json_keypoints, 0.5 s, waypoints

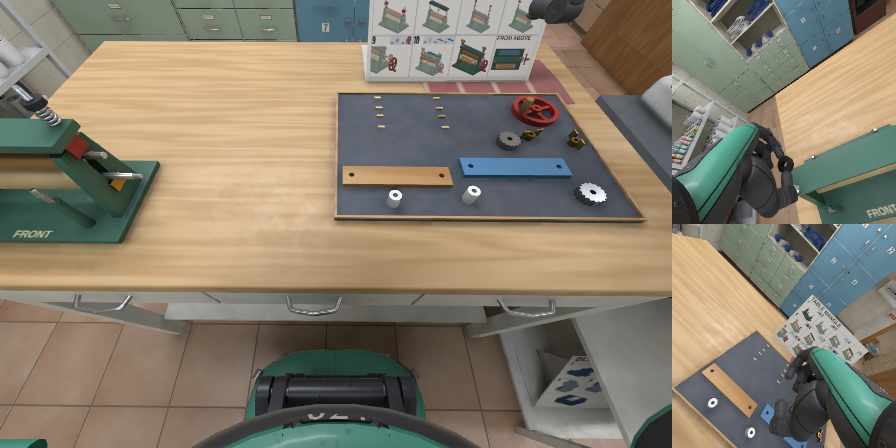R 463 -166 279, 1 0 -100, 98 18 1, 18, tips 16 23 107, 17 70 107, 6 43 74, -10 40 66, -21 39 60. L 445 587 252, 1 -1 -100, -99 -14 -1, 10, tips 18 -29 107, 18 -63 108, 6 -45 66, -10 -42 58, -22 -41 53. Base. Head 0 46. Camera 180 0 378, 50 0 -87, 0 -100 0
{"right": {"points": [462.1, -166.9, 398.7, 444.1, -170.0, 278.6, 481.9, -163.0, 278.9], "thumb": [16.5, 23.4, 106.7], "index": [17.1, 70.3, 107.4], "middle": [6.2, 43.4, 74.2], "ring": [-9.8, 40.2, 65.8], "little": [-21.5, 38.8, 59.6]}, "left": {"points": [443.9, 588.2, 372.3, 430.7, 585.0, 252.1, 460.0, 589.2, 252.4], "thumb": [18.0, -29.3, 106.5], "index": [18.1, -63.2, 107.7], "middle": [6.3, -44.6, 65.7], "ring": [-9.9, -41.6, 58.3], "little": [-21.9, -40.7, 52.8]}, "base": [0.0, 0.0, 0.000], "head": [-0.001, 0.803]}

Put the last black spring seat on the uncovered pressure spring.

{"right": {"points": [462.0, -166.6, 399.0, 443.8, -169.7, 278.8, 481.7, -162.8, 279.1], "thumb": [16.8, 22.6, 106.7], "index": [17.1, 70.4, 108.3], "middle": [6.2, 43.1, 73.5], "ring": [-9.9, 40.2, 65.4], "little": [-21.3, 38.8, 59.6]}, "left": {"points": [439.4, 622.3, 374.5, 431.2, 619.9, 254.4, 450.6, 624.7, 254.6], "thumb": [17.9, -31.7, 105.4], "index": [18.7, -59.1, 105.8], "middle": [6.3, -44.6, 63.6], "ring": [-9.9, -42.7, 56.5], "little": [-21.7, -41.7, 51.5]}, "base": [0.0, -0.7, 0.000]}
